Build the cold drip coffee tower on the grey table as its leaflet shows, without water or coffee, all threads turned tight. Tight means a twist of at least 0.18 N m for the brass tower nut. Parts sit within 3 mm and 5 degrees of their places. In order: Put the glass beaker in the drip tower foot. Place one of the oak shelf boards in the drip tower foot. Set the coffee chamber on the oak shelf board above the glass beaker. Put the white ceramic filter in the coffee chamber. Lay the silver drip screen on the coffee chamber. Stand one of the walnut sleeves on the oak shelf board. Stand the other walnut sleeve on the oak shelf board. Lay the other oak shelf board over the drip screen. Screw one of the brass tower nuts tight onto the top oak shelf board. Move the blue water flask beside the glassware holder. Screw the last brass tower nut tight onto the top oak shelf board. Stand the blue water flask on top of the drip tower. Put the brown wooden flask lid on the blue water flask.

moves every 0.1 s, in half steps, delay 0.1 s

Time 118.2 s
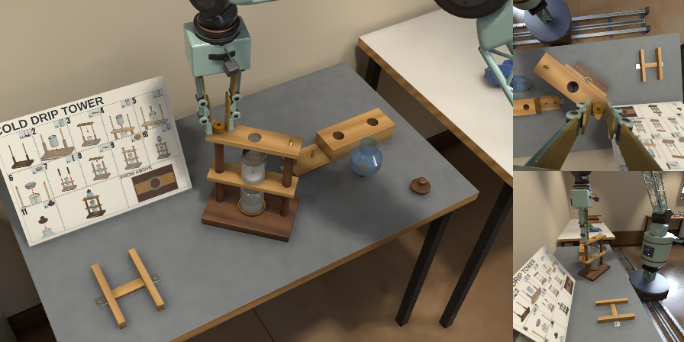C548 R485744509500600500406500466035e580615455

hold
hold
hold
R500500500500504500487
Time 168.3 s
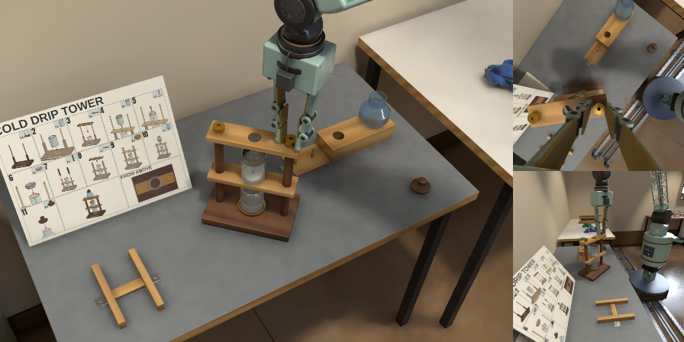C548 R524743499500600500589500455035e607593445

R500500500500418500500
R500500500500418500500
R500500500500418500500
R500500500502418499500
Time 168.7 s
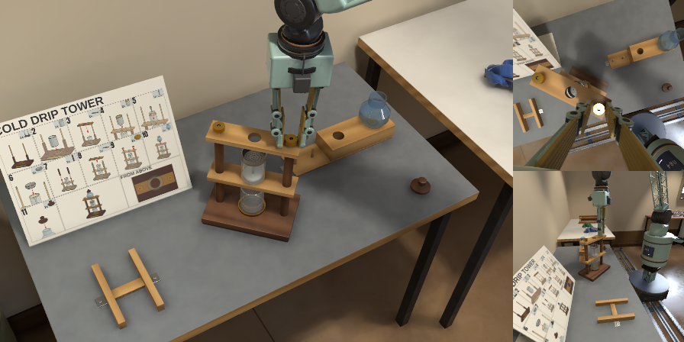C548 R524743499500600500599500516035e607593445

R500500500502416499500
R500500500500418500500
R500500500500418500500
R500500500500418500500
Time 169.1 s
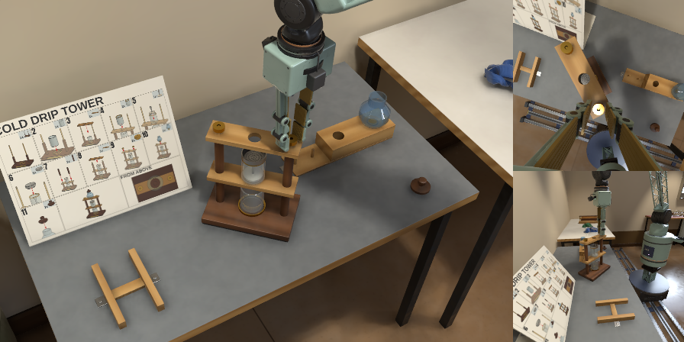C548 R524743499500600500571500571035e607593445

R500500500500418500500
R500500500500418500500
R502500499500418500500
R500500500502418499500
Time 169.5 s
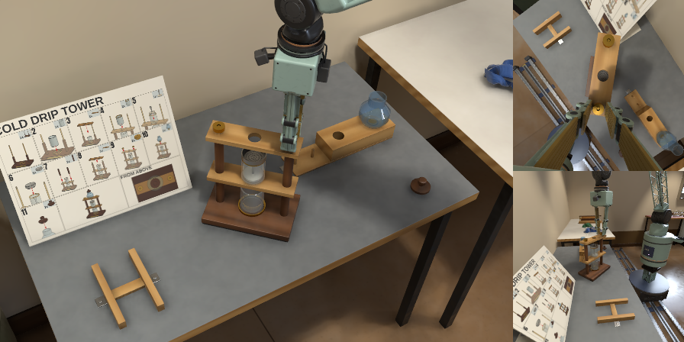C548 R524743499499600500516500599035e607593445

R500500500502418499500
R499500498500418500500
R500500500500418500500
R500500500500418500500
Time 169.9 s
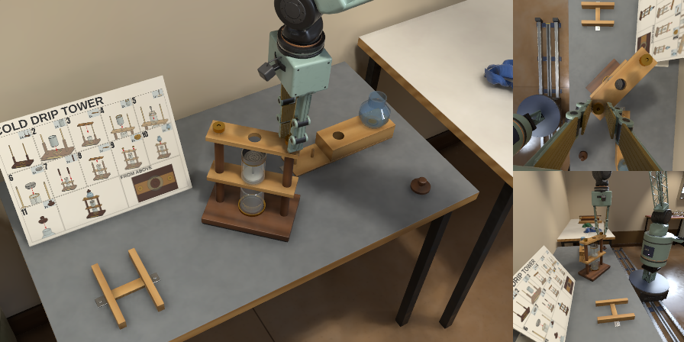C548 R524743499500600500455500589035e607593445

R500500500500418500500
R500500500500418500500
R500500500500418500500
R500500500500418500500
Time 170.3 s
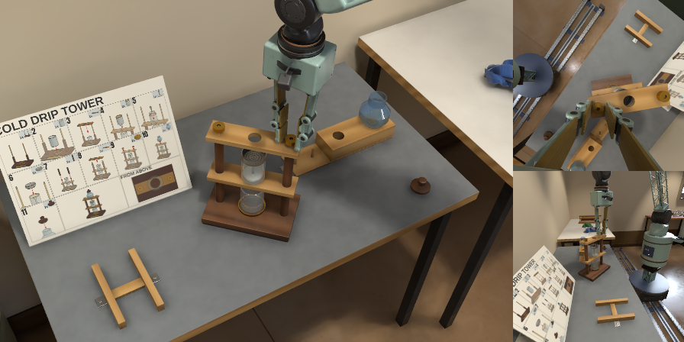C548 R524743499500600500411500546035e607593445

R500500500500420500500
R500500500502418499500
R500500500502418499500
R500500500500424500500
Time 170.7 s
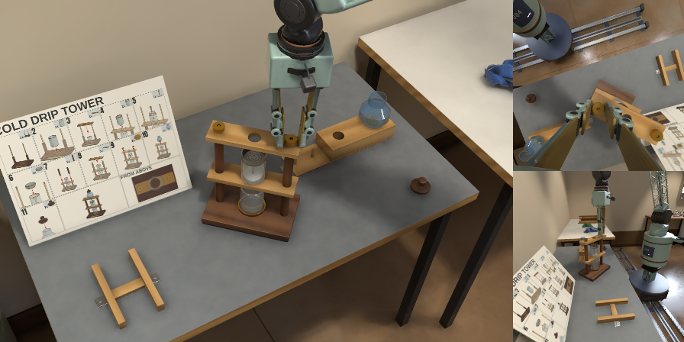C548 R524743499500600500401500486035e607593445

R500500500500452500500
R500500500
R500500500
hold
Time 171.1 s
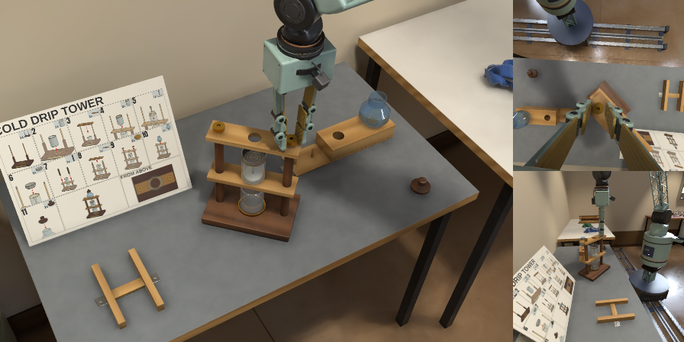C548 R524743499500600501409500458035e607593445

R500500500500502500486
R500500500500504500500
R500500500500512500500
R500500500500540500500
R500500500500568500500
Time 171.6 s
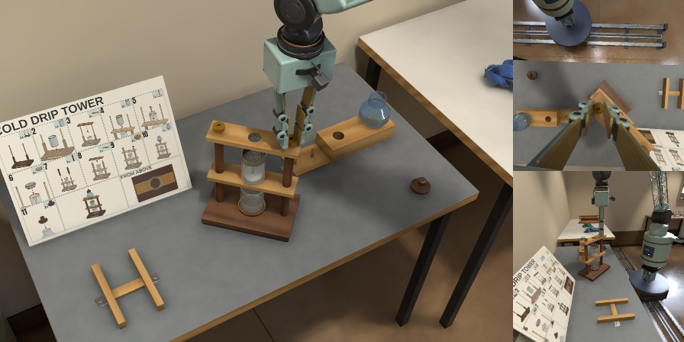C548 R524743499500600500408500462025e607593445

R500500500500580500500
R500500500500582500500
R500500500500584500500
R498500501500582500500
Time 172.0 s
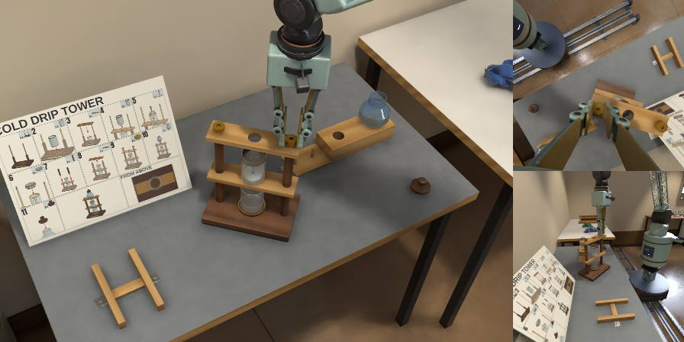C548 R524743499500600500401500516025e607594445

R498500501500582500500
R498500501501582502500
R498500501501582502500
R498500501500582500500
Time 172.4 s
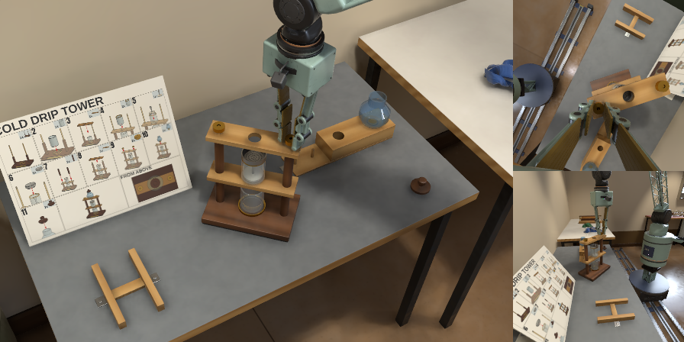C548 R525743499500600500430500571025e607594445

R498500501500582500500
R498500501501584502500
R498500501501584502500
R498500501501582502500
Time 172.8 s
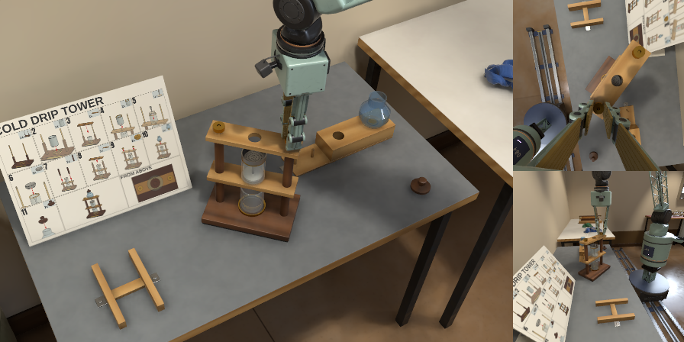C548 R525744499501600500485500599025e606594445

R498500501501582502500
R498500501501582502500
R498500501500582500500
R498500501500582500500
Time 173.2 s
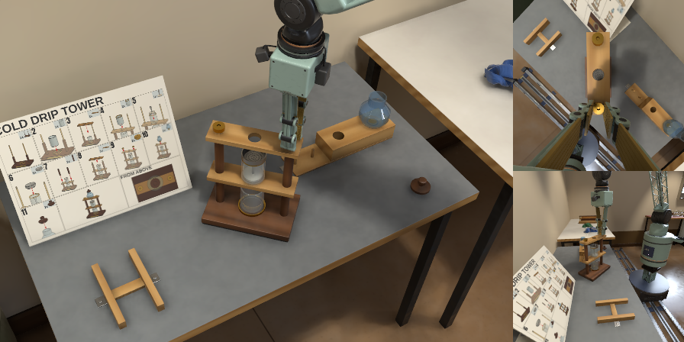C548 R525744499500600500545500589025e607593445

R498500501501582502500
R498500501501582502500
R498500501500582500500
R498500501500582500500
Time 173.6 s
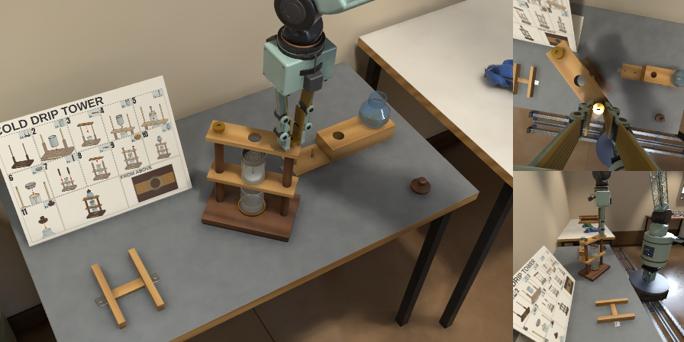C548 R525744499500600500589500546025e607593445

R498500501501584502500
R498500501501584502500
R498500501500582500500
R499500503500582500500
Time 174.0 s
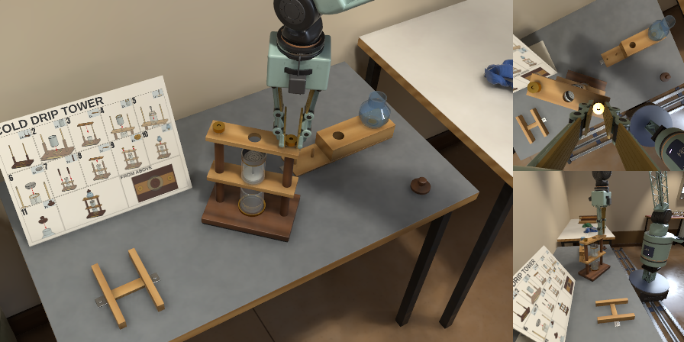C548 R524744499500600500599500485025e606594445

R499500503501582502500
R498500501501582502500
R498500501500582500500
R498500501500582500500
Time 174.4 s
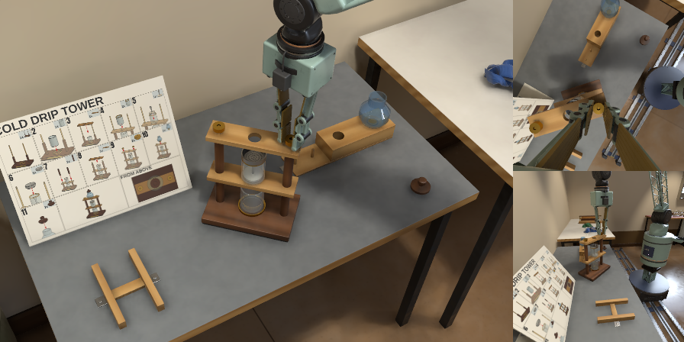C548 R524744499500600500572500430025e606594445

R501500502501582502500
R500500500501582502500
R500500500500582500500
R500500500500582500500
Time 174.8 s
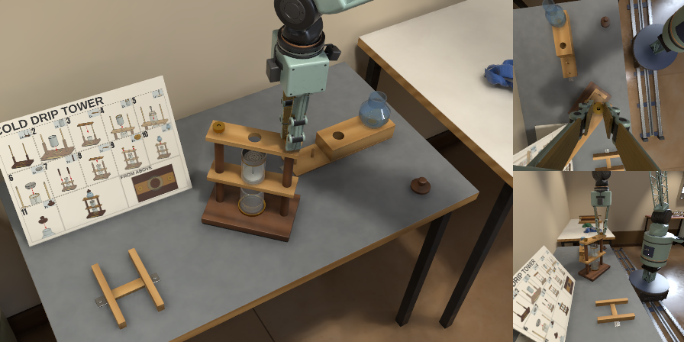C548 R524744499500600500517500402025e607594445

R500500500500576500500
R500500500500548500500
R500500500500518500500
hold
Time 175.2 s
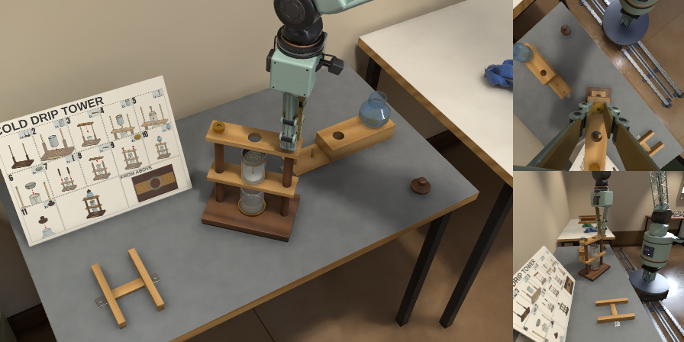C548 R524744499500600500466500406025e606594445

hold
R500500500500496500510
R500500500500486500500
R500500500500460500500
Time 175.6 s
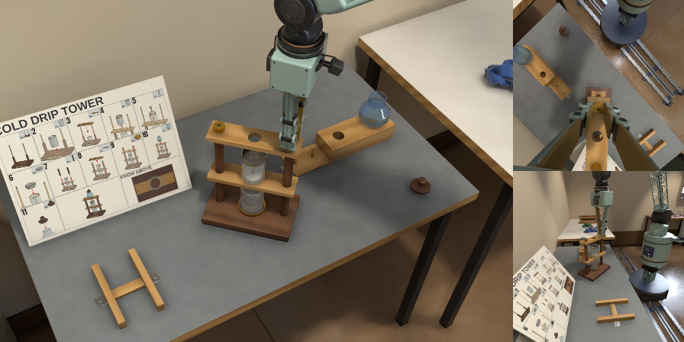C548 R524744499500600500466500406026e607594445

R500500500500432500500
R500500500500420500500
R500500500500418500500
R500500500500416500500
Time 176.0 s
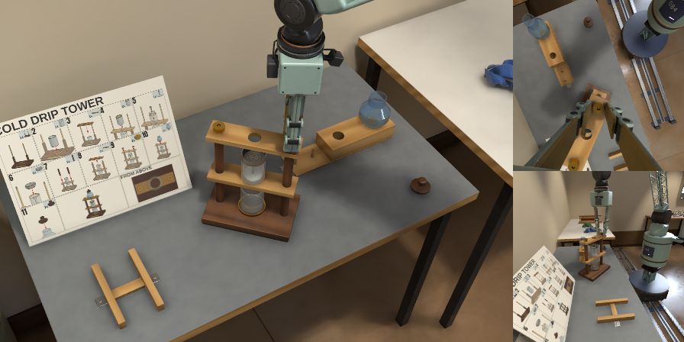C548 R524744499500600500509500400035e607594445

R500500500500418500500
R500500500500418500500
R500500500500418500500
R500500500500418500500
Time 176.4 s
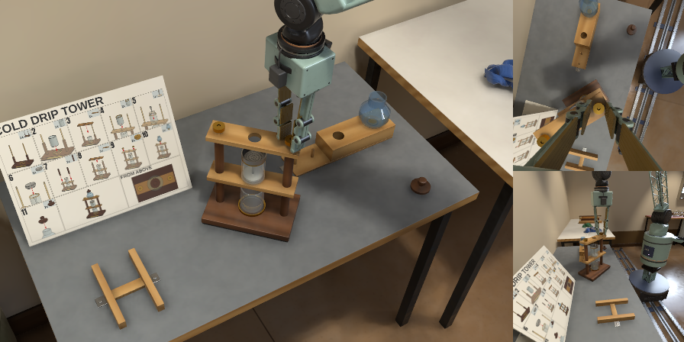C548 R524744499500600500566500425035e607594445

R500500500502418499500
R500500500502418499500
R500500500500418500500
R500500500500418500500
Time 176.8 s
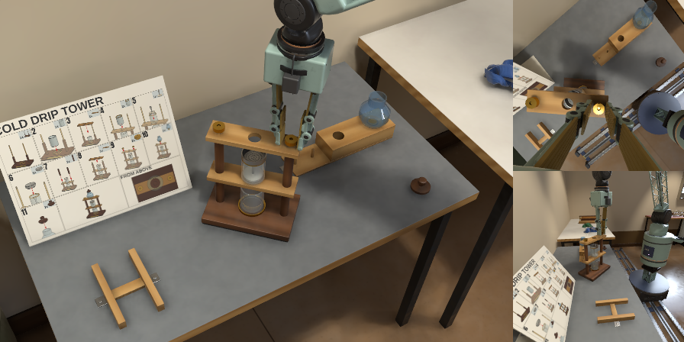C548 R524744499500600501597500477035e607594445

R500500500500418500500
R500500500500418500500
R501500502499418498500
R500500500500418500500
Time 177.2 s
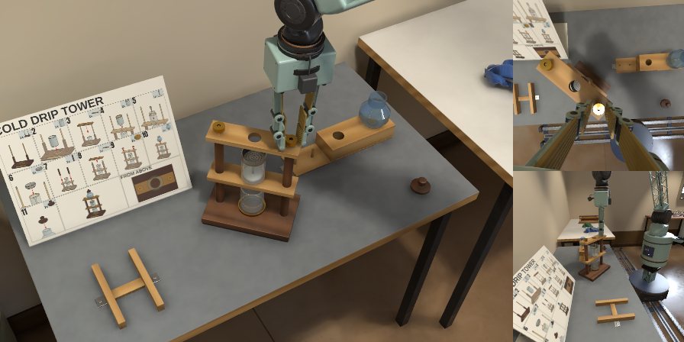C548 R524744499500600500592500539035e607593445

R500500500500418500500
R500498500500418500500
R498500501500418500500
R500500500500418500500
